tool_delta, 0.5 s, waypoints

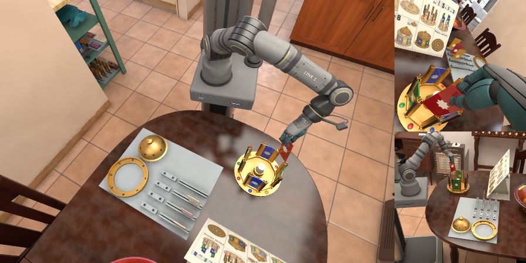R 307 683 338, 1 99 -14, -95 -3 -32, 0, tips 13 35 105, 18 46 105, 4 46 105. Base. Camera 918, -2 87 49, 100 2 0

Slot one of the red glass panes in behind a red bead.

R508498548499483499500t500508498i500495498m500496498
